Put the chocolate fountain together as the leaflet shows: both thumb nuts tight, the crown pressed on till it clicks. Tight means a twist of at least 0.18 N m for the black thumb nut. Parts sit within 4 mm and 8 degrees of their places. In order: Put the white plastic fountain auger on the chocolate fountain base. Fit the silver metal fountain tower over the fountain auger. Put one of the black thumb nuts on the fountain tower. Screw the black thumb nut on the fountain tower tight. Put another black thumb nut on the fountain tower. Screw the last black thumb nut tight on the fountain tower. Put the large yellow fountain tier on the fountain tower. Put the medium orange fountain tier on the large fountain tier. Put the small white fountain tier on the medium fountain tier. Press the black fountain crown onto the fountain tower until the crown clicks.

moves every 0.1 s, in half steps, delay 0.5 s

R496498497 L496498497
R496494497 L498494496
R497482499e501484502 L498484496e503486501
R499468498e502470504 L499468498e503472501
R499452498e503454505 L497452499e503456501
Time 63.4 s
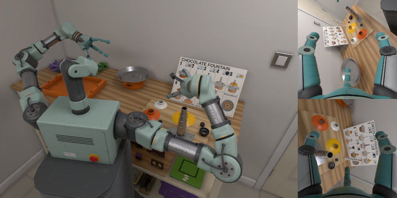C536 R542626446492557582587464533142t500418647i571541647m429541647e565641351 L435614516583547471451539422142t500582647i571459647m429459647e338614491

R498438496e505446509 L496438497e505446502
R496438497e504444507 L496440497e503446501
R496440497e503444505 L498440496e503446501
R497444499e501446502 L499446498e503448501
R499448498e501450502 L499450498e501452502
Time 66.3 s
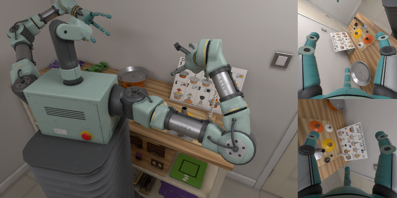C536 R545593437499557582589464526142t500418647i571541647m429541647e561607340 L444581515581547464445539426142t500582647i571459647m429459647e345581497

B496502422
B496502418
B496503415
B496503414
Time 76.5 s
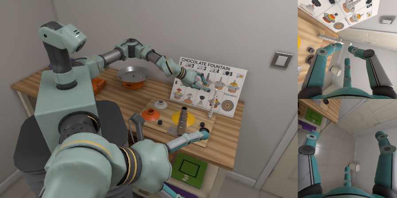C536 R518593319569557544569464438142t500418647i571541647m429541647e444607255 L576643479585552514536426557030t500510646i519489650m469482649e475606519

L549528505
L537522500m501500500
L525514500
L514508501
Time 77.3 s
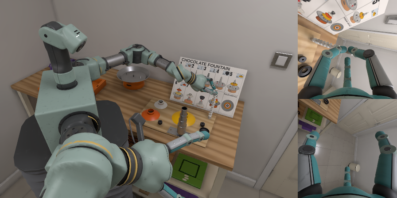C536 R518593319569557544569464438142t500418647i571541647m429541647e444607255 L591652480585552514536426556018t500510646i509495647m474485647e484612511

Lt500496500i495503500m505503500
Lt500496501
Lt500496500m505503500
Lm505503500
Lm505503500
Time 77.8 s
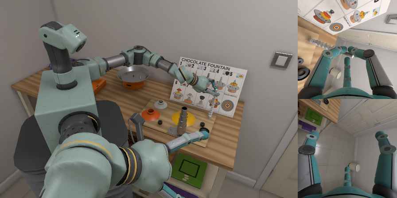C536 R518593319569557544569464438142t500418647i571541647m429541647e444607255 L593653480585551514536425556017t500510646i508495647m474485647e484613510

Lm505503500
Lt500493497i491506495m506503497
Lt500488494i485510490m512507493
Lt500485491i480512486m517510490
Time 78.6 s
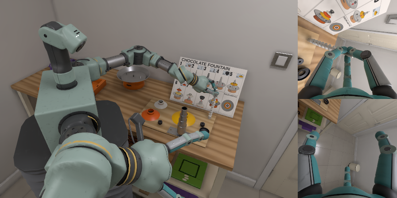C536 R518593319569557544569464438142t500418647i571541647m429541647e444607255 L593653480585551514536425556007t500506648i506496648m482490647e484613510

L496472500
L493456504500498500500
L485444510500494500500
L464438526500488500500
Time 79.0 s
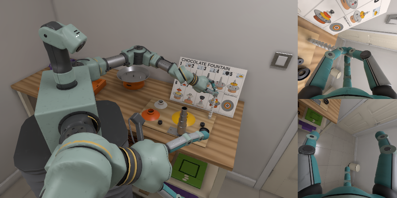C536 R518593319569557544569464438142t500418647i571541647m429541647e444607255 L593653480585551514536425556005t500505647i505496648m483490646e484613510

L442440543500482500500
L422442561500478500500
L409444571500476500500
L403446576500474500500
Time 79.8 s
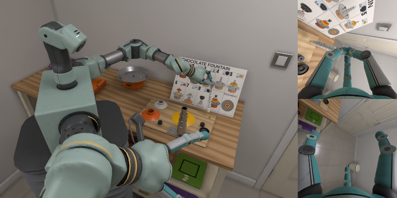C536 R518593319569557544569464438142t500418647i571541647m429541647e444607255 L583638488583551524529425560005t500505647i505495648m483491646e476603518

L397458582498472501500
L395462583498472501500
L395466583500472500500
L393472584501472502500
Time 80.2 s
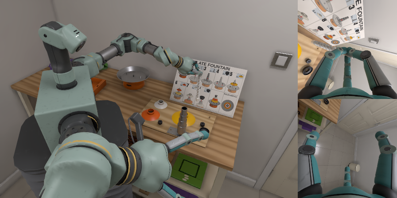C536 R518593319569557544569464438142t500418647i571541647m429541647e444607255 L566630501578551536519425564005t500505647i505495648m483491646e464598526

L393476584501472502500
L393480584500472500500
L393484584500472500500e412498519
L393490584500472500500e411506517
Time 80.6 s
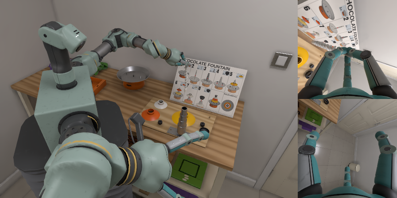C536 R518593319569557544569464438142t500418647i571541647m429541647e444607255 L548623516571551548509426566005t500505647i505495648m483491646e450595533

L393494584500472500500
L393500584500472500500
L394502586500472500500
L394508586500472500500
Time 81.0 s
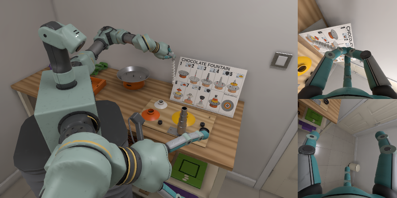C536 R518593319569557544569464438142t500418647i571541647m429541647e444607255 L530619530563551559498426567005t500505647i505495648m483491646e434595537

L393510584500472500500
L393514584500472500500
L395514583500472500500
L397516582501472502500
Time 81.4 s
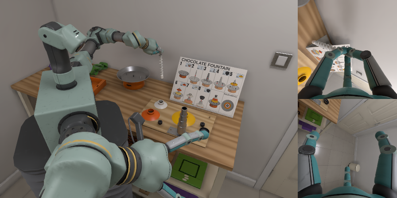C536 R518593319569557544569464438142t500418647i571541647m429541647e444607255 L511619545552551568487426566005t500505647i505495648m483491646e418599539

L401518577500472500500
L411522570500476500500
L425526559500480500500
L443532543500486500500
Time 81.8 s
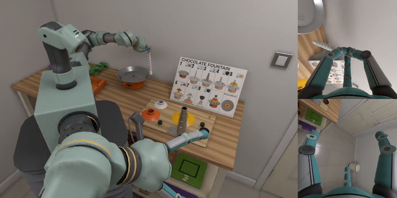C536 R518593319569557544569464438142t500418647i571541647m429541647e444607255 L493621560540551576476426563005t500505647i505495648m483491646e403605539

L459534529501490502500
L475524516
L488512507
hold
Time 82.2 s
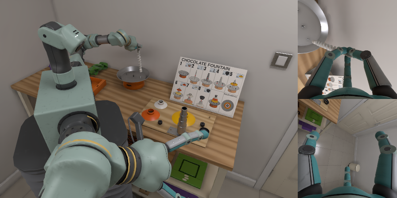C536 R518593319569557544569464438142t500418647i571541647m429541647e444607255 L476625573528551581467426559005t500505647i505495648m483491646e391610536

hold
hold
hold
hold
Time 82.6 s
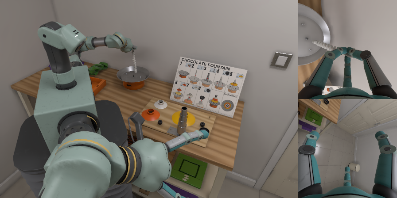C536 R518593319569557544569464438142t500418647i571541647m429541647e444607255 L470630578523551583464425556005t500505647i505495648m483491646e387611535

L501498497
hold
hold
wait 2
L499500498496500505500
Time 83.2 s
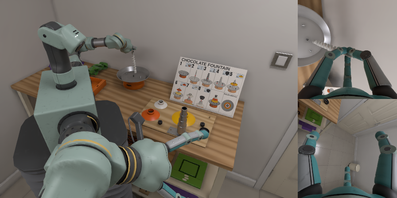C536 R518593319569557544569464438142t500418647i571541647m429541647e444607255 L469630578523551583464425556005t500505647i505495648m483491646e387611535

L500504500491500509500
L503506501490500515500
L503506501492500514500
L500502500494500510500
hold
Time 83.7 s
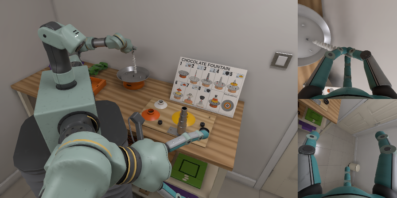C536 R518593319569557544569464438142t500418647i571541647m429541647e444607255 L470631578523552582465425557005t500505647i505495648m483491646e387611535

hold
hold
hold
hold
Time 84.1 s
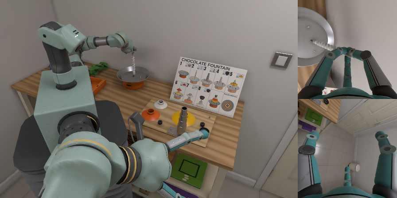C536 R518593319569557544569464438142t500418647i571541647m429541647e444607255 L471632578519558579471426561005t500505647i505495648m483491646e390610536

L499504498
L497508499498500501500
L497512499
L497512499
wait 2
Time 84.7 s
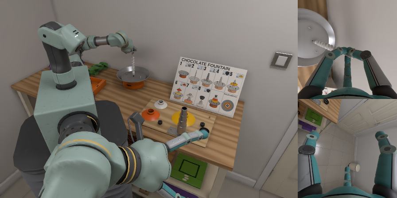C536 R518593319569557544569464438142t500418647i571541647m429541647e444607255 L470632578518558579471426561005t500505647i505495648m483491646e390610536

hold
hold
L497502499
L497508499
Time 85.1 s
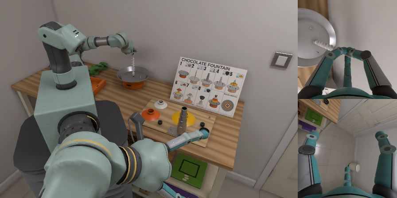C536 R518593319569557544569464438142t500418647i571541647m429541647e444607255 L470635578518559579471427562005t500505647i505495648m483491646e390610536

L497514499
L497514499
hold
L499504498
hold
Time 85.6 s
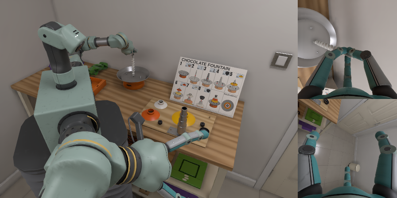C536 R518593319569557544569464438142t500418647i571541647m429541647e444607255 L470636578518559579471427562005t500505647i505495648m483491646e390610536

Lm516507492
hold
Lt500490494i486509490m512505494
Lt500496498i495503497m504502498
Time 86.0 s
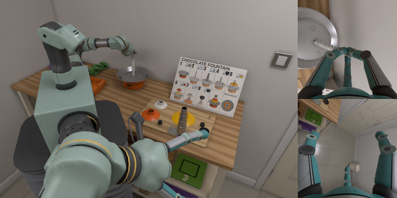C536 R518593319569557544569464438142t500418647i571541647m429541647e444607255 L470638578518559579471427562005t500505647i504496648m483491646e390610536

Lt500501500i501500500m499500500
Lt500502500i502499500m498499500
Lt500503500i502498500m498498500
Lt500504500i503498500m497497500
Lt500514499i513493499m491493500
L497496499t500516499i519490499m484490500
Lt500520500i519491499m485491500
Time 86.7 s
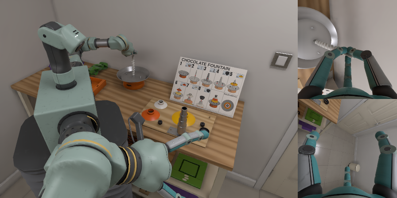C536 R518593319569557544569464438142t500418647i571541647m429541647e444607255 L470638578518559579471427562009t500507647i506495648m480491646e390610536

Lm492495500
Lt500508500m499499500
Lm504501500
L497496495m505502500
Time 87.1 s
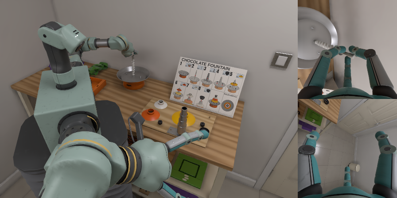C536 R518593319569557544569464438142t500418647i571541647m429541647e444607255 L470638578518559579471427562031t500519646i516489647m473485646e390610536

L491488475m506503500
L483478448
L479468416500504500500
L482462393500508500500
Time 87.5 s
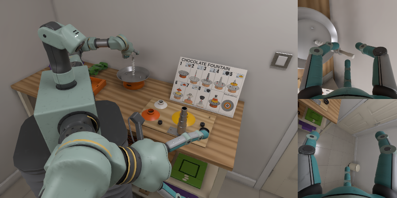C536 R518593319569557544569464438142t500418647i571541647m429541647e444607255 L470638578518559579471427562054t500533647i528484647m466481646e390610536

L511460387500514500500
L545464391499518498500
L580470401499520498500
L598476408497520499500e613452518
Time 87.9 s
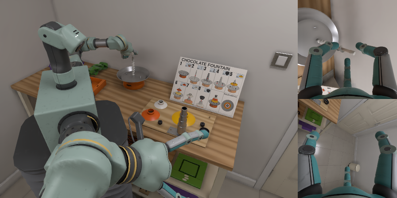C536 R518593319569557544569464438142t500418647i571541647m429541647e444607255 L468635571519559579472427562050t500533646i529484647m471483646e389610536

L603480409497520499500
L599480407499520498500
L594484401499520498500
L589488396499520498500
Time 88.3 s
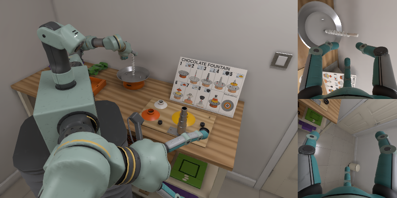C536 R518593319569557544569464438142t500418647i571541647m429541647e444607255 L474629553527559576477427564050t500533646i529484647m472483646e397607538

L584494392497518499500
L580500388497518499500
L574504382497518499500
L568508378499518498500
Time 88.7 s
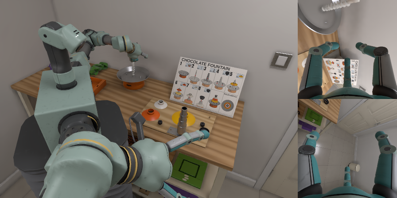C536 R518593319569557544569464438142t500418647i571541647m429541647e444607255 L492626537536559572484428567050t500533646i529484647m472483646e418598539

L560510376498518496500
L553514373499518498500
L545516370497520499500
L538518370497520499500e612472413
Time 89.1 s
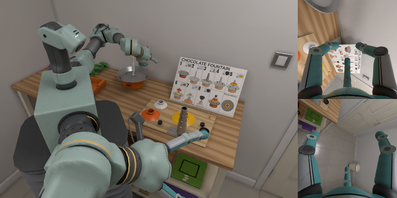C536 R518593319569557544569464438142t500418647i571541647m429541647e444607255 L507626518543560567491428569050t500533646i529484647m472483646e440589534

L531522369497520499500e605476408
L523524367499518498500e604480399
L514526367498520496500e596480388
L506528366496520497500e588484386
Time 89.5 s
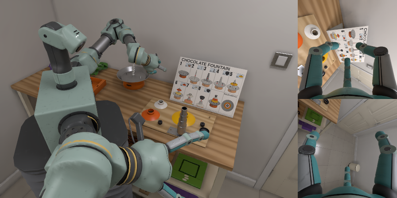C536 R518593319569557544569464438142t500418647i571541647m429541647e444607255 L518629496551559562498429570050t500533646i529484647m472483646e461580523

L499532366497522499500e580490380
L496534368497522499500e574498377
L498540376497522499500e568516383
L505546392497520499500e558532402
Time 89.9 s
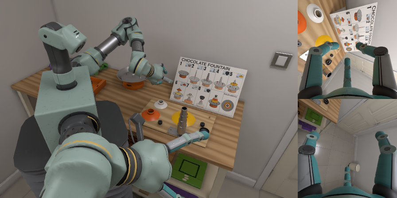C536 R518593319569557544569464438142t500418647i571541647m429541647e444607255 L523633473558559556505429570050t500533646i529484647m472483646e479575505

L514550435497516499500e544556451
L525550479497512499500
L519534506
L510516510
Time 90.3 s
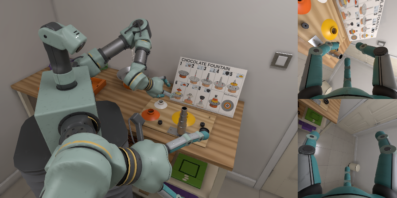C536 R518593318569557544569464438142t500418647i571541647m429541647e444607255 L524639449565559547513430570050t500533646i529484647m472483646e493573484

hold
hold
hold
hold
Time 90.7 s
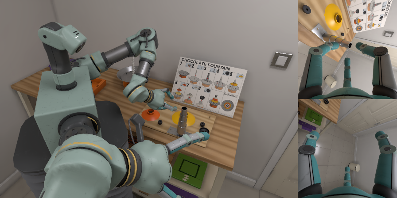C536 R518593318569557544569464438142t500418647i571541647m429541647e445607255 L528648441569560542519430569050t500533646i529484647m472483646e499583480

L497498504
Lt500496502i496502501m492495501
hold
Lt500496502m492496501
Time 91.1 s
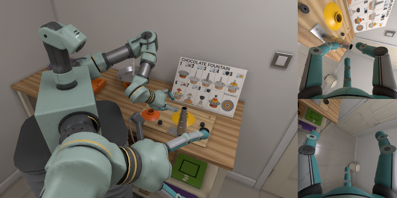C536 R518593319569557544569464438142t500418647i571541647m429541647e444607255 L528648442569560541519431569050t500533646i529484647m472483646e499584480

Lt500496501i496502501m493496500
Lt500495502m493496500
Lt500494501i496502501m494496500
Lt500493500i496502501m494497500
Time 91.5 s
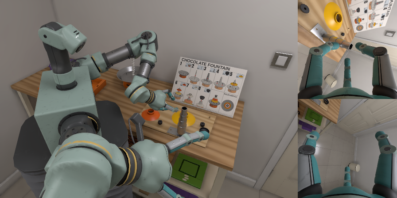C536 R518593319569557544569464438142t500418647i571541647m429541647e444607255 L528648442569560541519431570051t500530648i527485648m466480647e499584481

Lt500490498i496502501m496498499
Lt500490497i496503500
Lt500490497i495503499
Li494504499
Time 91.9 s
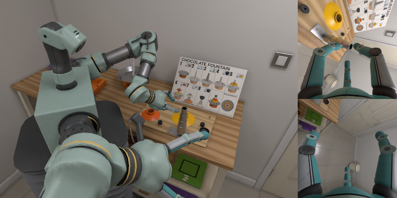C536 R518593319569557544569464438142t500418647i571541647m429541647e444607255 L528648442569560541519431569050t500525650i523487649m459476647e499584481

Li494503499
Lt500499500i494503499
Li494504498
hold
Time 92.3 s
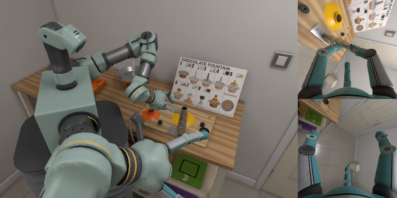C536 R518593319569557544569464438142t500418647i571541647m429541647e444607255 L528648442569560541519431570041t500513647i518489649m455474647e499584481

Li497502499
L495498503
hold
hold
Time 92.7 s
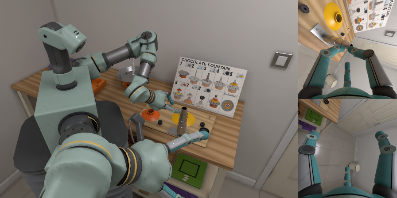C536 R518593319569557544569464438142t500418647i571541647m429541647e444607255 L528648442569560541519431569034t500510646i511493648m455474646e499584481

hold
L512512509
L530526518
L547540527
L553544530e497596552
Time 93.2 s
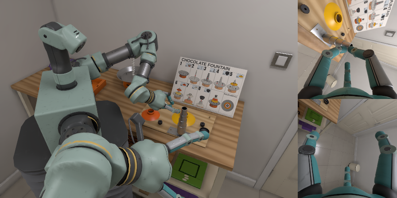C536 R518593319569557544569464438142t500418647i571541647m429541647e444607255 L528648442569560541519431569032t500510646i509495647m455474646e498584481

L548538526e495588541
L538532520e495574528
L529522511501500497500e497554515
L522518506e498542513
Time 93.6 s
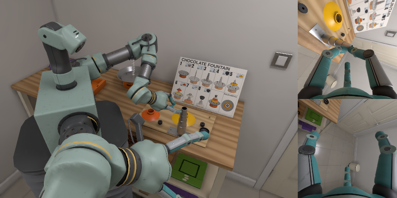C536 R518593318569557544569464438142t500418647i571541647m429541647e444607255 L532652444569560541519431570032t500510646i508495647m455474646e499591485

L514508504e498530508
L505502504
hold
hold
